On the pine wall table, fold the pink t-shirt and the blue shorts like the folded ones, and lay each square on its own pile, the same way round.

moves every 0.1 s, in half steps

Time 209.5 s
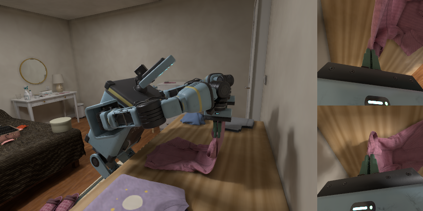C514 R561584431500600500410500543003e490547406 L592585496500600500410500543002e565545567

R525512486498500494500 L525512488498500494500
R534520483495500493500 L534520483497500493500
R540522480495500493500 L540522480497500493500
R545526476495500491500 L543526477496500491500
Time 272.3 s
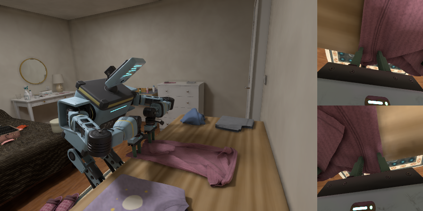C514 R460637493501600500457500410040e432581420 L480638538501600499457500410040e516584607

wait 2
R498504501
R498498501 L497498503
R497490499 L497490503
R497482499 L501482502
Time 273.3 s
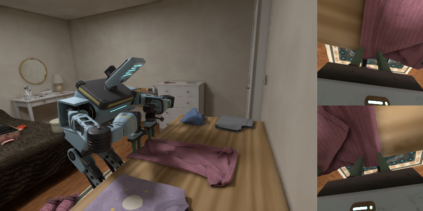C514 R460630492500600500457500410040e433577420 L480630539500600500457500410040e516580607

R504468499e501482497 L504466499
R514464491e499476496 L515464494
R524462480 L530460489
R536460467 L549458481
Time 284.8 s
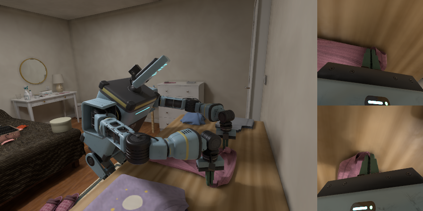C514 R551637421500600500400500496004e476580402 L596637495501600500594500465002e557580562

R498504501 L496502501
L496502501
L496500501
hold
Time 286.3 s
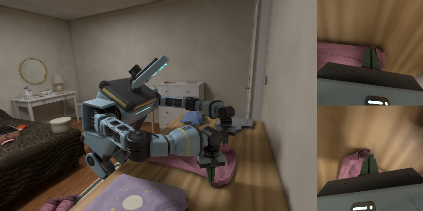C514 R552632420500600500401500489002e477577402 L597631497500600500590500456002e558577564

R504486499 L503486503500506500500
R501492497501498502500 L503492501500504500500
hold
R500500500
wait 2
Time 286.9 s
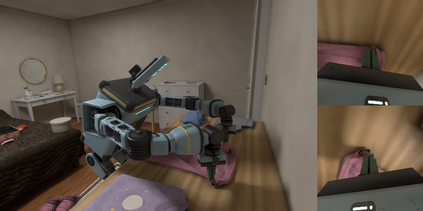C514 R553631420500600500401500488002e477576402 L597630498500600500589500454002e558577564

B501500500
B510500500
B524500500
B533500499
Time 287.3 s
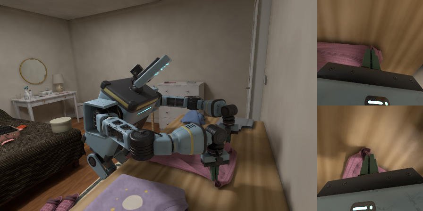C514 R558630418500600500401500488002e481576400 L602629495500600500589500454002e562577562

B532500499
B519500499
hold
hold
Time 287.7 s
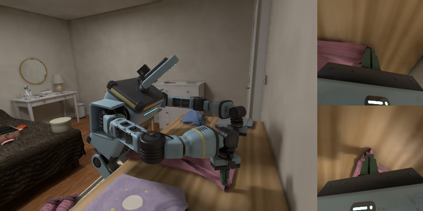C514 R564631414499600500401499488002e489576396 L609630491500600500588500453002e570577558

hold
hold
hold
hold
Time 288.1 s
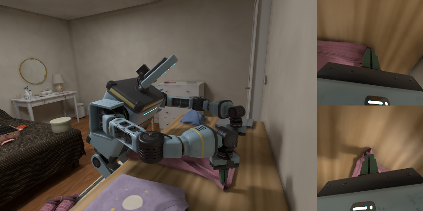C514 R564631414499600500401499488002e489576396 L609630491500600500588500453002e570577558

hold
hold
hold
hold
hold
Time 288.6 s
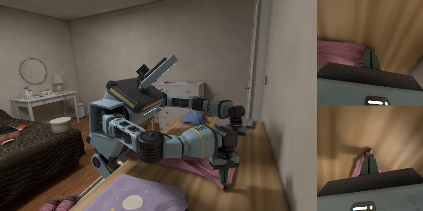C514 R564631414500600500401500488002e489576396 L609630491500600500588500453002e570577558

R502496499500496500500 L503496501500506500500
R504492499500490500500 L504492505500514500500
R506488498500486500500 L505488507500520500500
R505486496500486500500 L507488506500522500500
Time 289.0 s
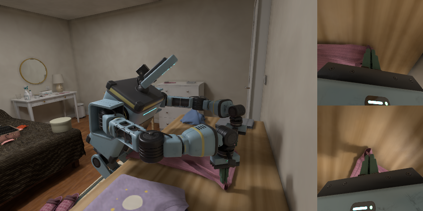C514 R565629414500600500402500482002e489575397 L610628492500600500584500446002e570576559

R507484495500484500500 L507486506500526500500
R507484495500480500500 L507486508500528500500
R507484495500478500500 L508486510500530500500
R506486493500478500500 L511486511500532500500
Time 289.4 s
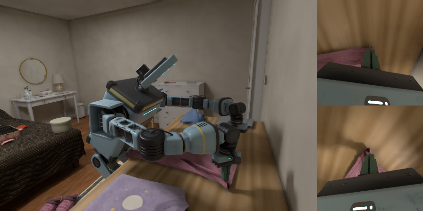C514 R566626413500600500405500468002e490574397 L611625494500600500571500430002e570574560

R506486493500478500500 L511486513500534500500
R506488493500476500500 L511488513500536500500
R506488493500476500500 L509490514501538502500
R505492492500476500500 L510494515501538502500
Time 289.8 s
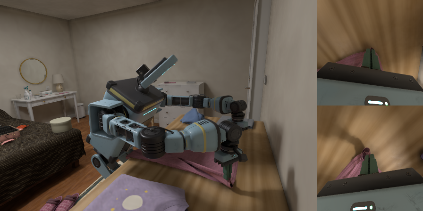C514 R567623411500600500412500452002e491572398 L614623497500600500550500413002e571573561

R505494492500476500500 L512496515500538500500
R505496490498476501500 L512498515500538500500e500492511
R505496490498478501500 L510498515500536500500e502490510
R503498490500478500500 L511500517502536499500
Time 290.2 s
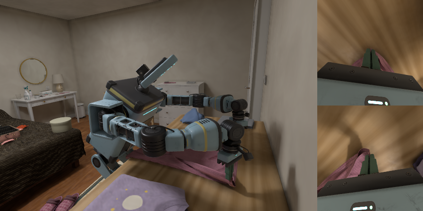C514 R568622409500600500422499438002e492571399 L616622500500600500524500403002e571572563

R502500489500480500500 L510500515502536499500
R501498487500482500500 L510498515500534500500
R500498489500482500500 L510498515500530500500
R499498492500482500500 L509500514500528500500
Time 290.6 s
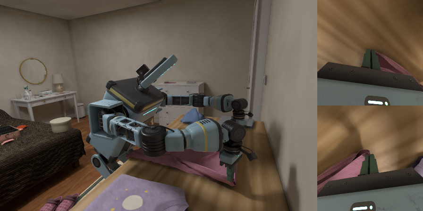C514 R569622407500600500432500427002e492571399 L618622503500600500499500400002e571572565

R500500489500484500500 L509500512500526500500
R500500489500486500500 L507500512500524500500
R499500492500488500500 L506500510500520500500
R500500494500490500500 L505500509500516500500
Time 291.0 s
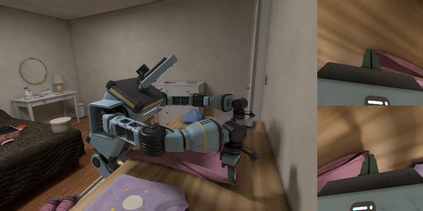C514 R569622405500600500440500420002e491571398 L620622506500600500481500402002e571572566

L504500505500510500500
hold
hold
hold
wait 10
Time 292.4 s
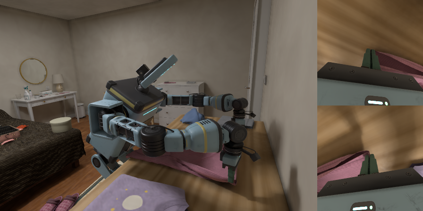C514 R569622405500600500442500419002e491571398 L620622506500600500476500403002e571572566

R503500501497498499500 L501500497502502499500
R505502502497496497500 L502502495501504497500
R508502505499494496500 L505502490499506496500
R511502506499494496500 L504502488499506496500
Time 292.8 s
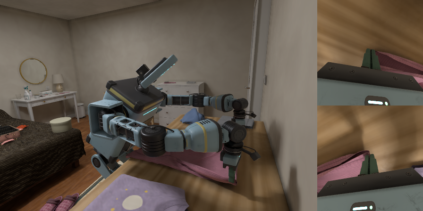C514 R570622405502600499444500417002e492571399 L621622505502600499473500404002e571572565

R514502509497494497500 L502500482498506494500
R515500511496492495500 L502500478498508494500
R517496515496492495500 L501496474498508494500
R518490519498492494500 L499490468498510494500
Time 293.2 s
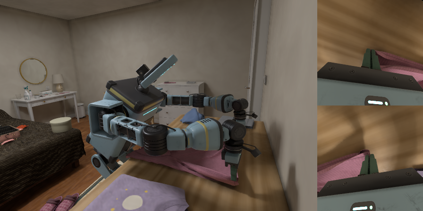C514 R573622408505600497448500414002e493571400 L621622500506600498468500405002e571572563

R522484524498492494500 L496482463498510494500
R523480527498492494500 L493478460498510494500
R522482530496492495500 L491478459498508494500e497482475
R522484530499494496500 L491484459499508496500
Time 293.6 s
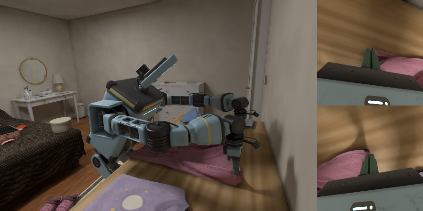C514 R578618414509599495454500411002e496569403 L619617491509599496462500408002e570569558

R522488528499496496500 L491486461499506496500
R518490525499496496500 L489490461499506496500
R516492524 L490492463499504496500
R515492522499498496500 L491494465499504496500
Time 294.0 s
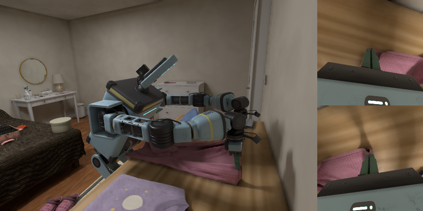C514 R582616420511599495455500410002e500568407 L617615483512599495458500409002e569568551

R514494520 L491496471
R510498515499498498500 L491496478499502498500
R506500510 L495498487
hold
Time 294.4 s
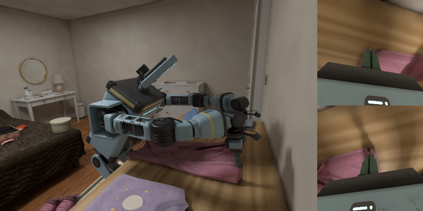C514 R584615423513599494456500410002e501567410 L616615479513599494457500410002e568567548

hold
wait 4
L499500498
R499500496502498499500 L496500491502500499500
R497500493504498499500 L494502483503500497500
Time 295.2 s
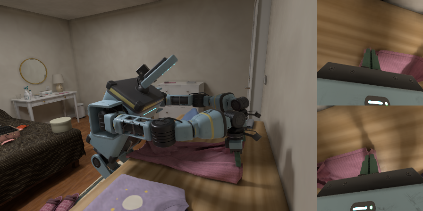C514 R583615422513599495457501410002e501567409 L615615478513599495457501410002e568567547

R496500491506500498500 L489506476505500496500
R496500491506500498500 L485510472504500494500
R495502491505498496500 L484514470504500494500
R494502490507498495500 L486516469506498493500
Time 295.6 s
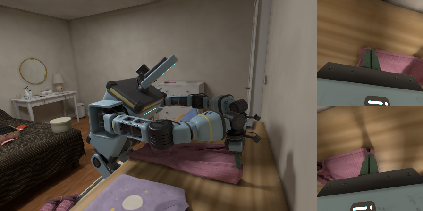C514 R582615420515599499458506410002e499568406 L612617472517598498458506410002e566568541

R496502489509498496500 L485520467506498493500
R496502489509498496500 L483526466507498491500
R495502491509498496500 L482532470507498491500
R495502491509498495500 L483536472508498493500
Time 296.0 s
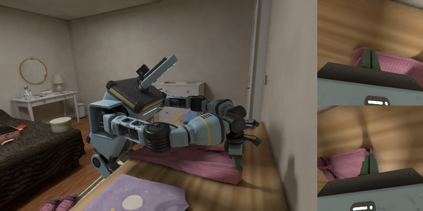C514 R581616418518598506459513410002e496570403 L609623465523597504460513409002e562570533

R495502491509500495500 L486538475506498493500
R495504493507500497500 L490536478506500493500e481510467
R496504495506498498500 L492534484505500496500
R496502495506498498500 L493528488503500497500
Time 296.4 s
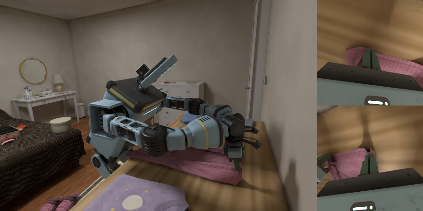C514 R580617417520597511460519410002e493571400 L606631461527596508461518410002e558573526

L495526491504498499500
R499500496504500499500 L497518493
L499512496502500499500
hold
